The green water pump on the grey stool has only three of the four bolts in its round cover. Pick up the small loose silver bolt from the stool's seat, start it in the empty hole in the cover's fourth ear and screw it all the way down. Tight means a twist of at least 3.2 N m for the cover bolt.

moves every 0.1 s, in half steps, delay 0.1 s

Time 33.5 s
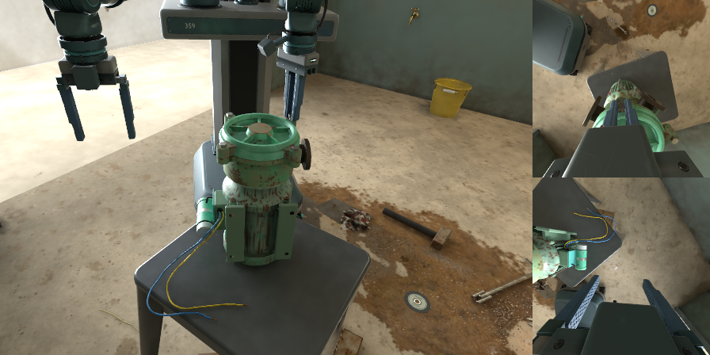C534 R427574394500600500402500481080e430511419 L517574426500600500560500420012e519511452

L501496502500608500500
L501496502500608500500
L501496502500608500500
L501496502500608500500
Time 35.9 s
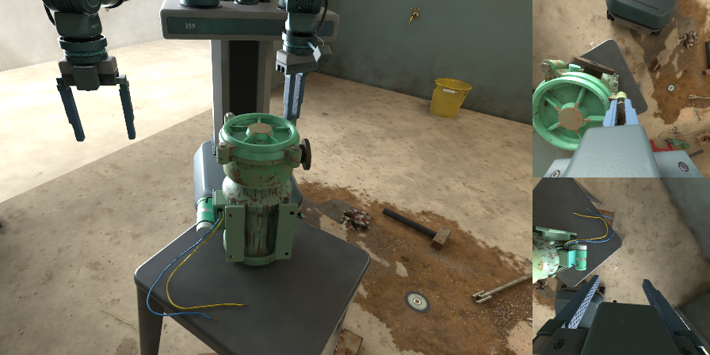C534 R427574394500600500402500481080e430511419 L517574426500600500589500545012e519511452

hold
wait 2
L501496502500500500514
L501496502500500500506
hold
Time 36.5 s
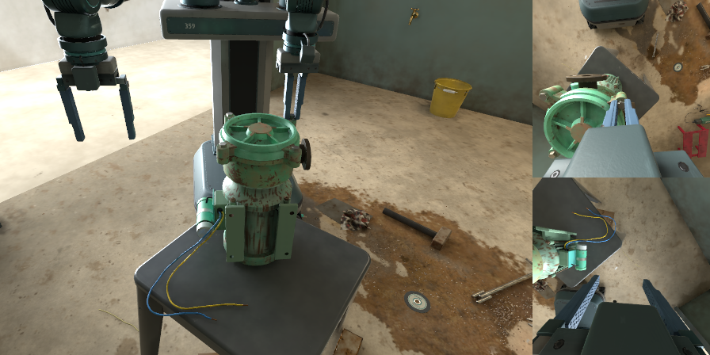C534 R427574394500600500402500481080e430511419 L517574426500600501598500519012e519511452

hold
hold
hold
L498498501500476500500
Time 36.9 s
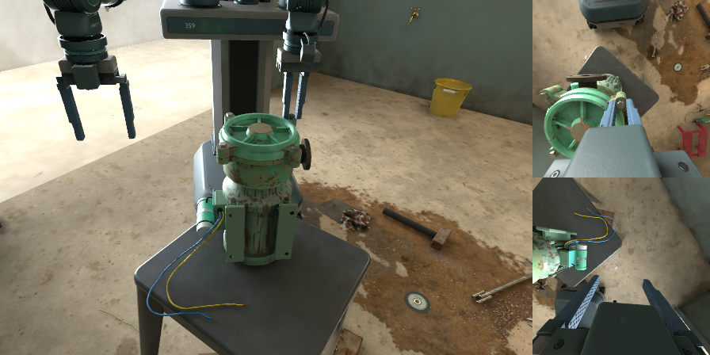C534 R427574394500600500402500481080e430511419 L517574426500600500598500519018e520511452

L498498501500432500500
L500496503500402500500
L501496502499392498500
L501498502500392500500
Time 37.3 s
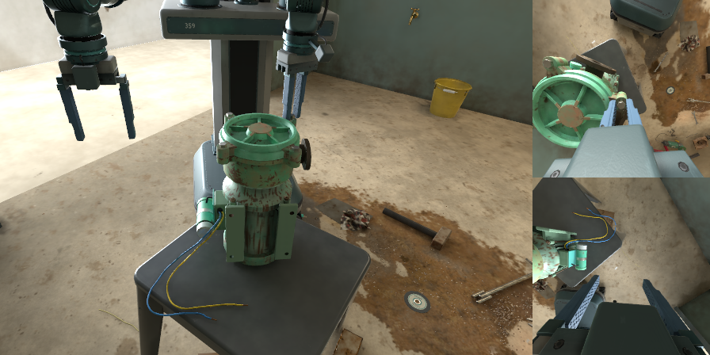C534 R427574394500600500402500481080e430511419 L517574426499600500575500566018e520511452

L501496502500392500500
L501496502502392499500
L498496501502392499500
L498496501500392500500
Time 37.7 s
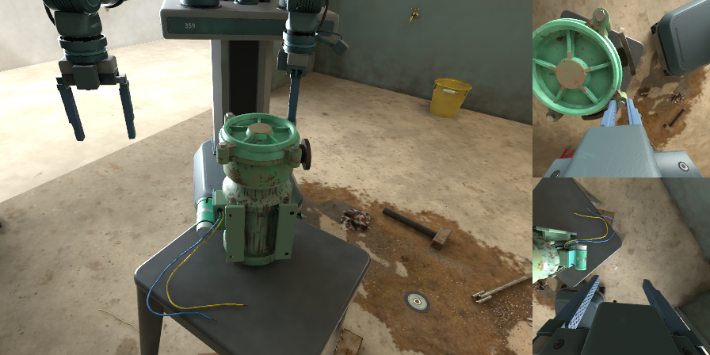C534 R427574394500600500402500481080e430511419 L517574426500600500503500600018e520511452

L501496502500392500500
L501496502500390500500
L501496502500390500500
L500496503500392500500
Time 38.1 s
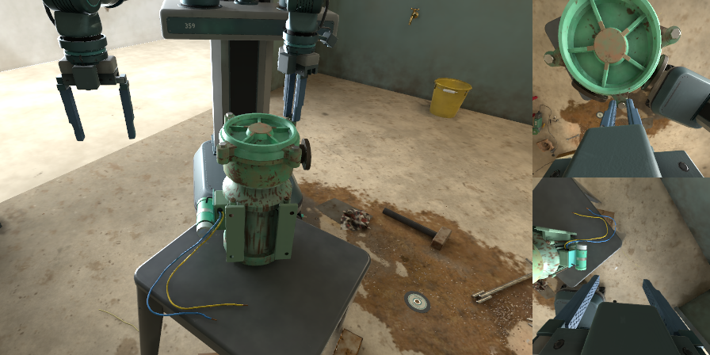C534 R427574394500600500402500481080e430511419 L517574426499600500429500570018e520511452

L500496503502392499500
L501496502502392499500
L501496502500392500500
L501496502500392500500
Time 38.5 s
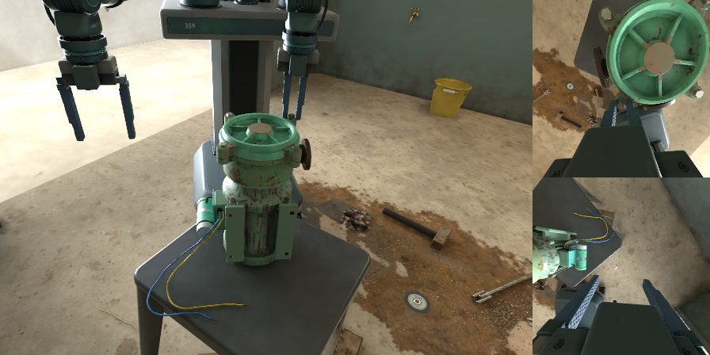C534 R427574394500600500402500481080e430511419 L517574426500600500400500496018e519511452

L500496503500392500500
L501496502500392500500
L500496500500392500500
L500496500500390500500
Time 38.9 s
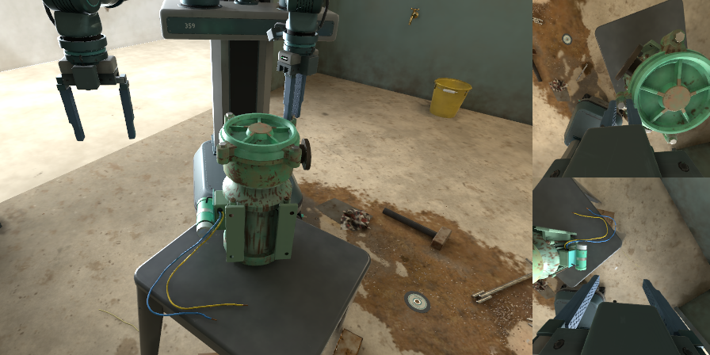C534 R427574394500600500402500481080e430511419 L517574426499600500434500424018e520511452

L500496503502390499500
L501496502502392499500
L501496502500392500500
L500496503499392498500
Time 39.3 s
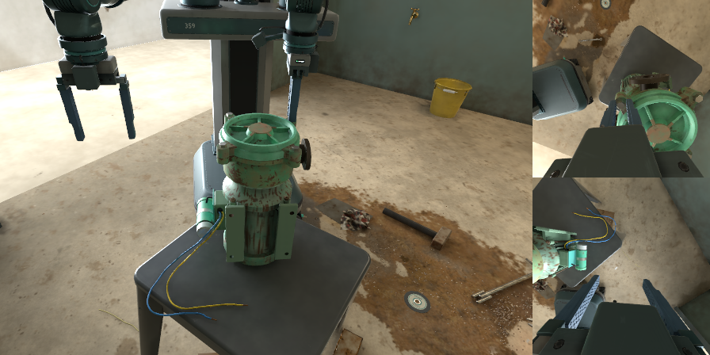C534 R427574394500600500402500481080e430511419 L517574426500600501511501401018e519511451

L500496503499392498500
L500496500500416500500
L501496502500460500500
L501496502500490500500
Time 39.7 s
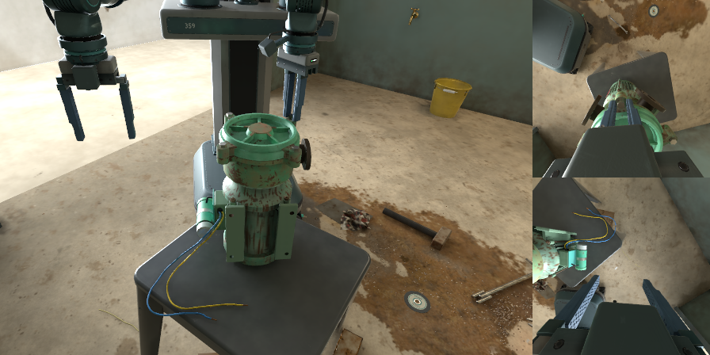C534 R427574394500600500402500481080e430511419 L517574426500600500571500429018e519511452

hold
L501496502500500500482
hold
hold
hold
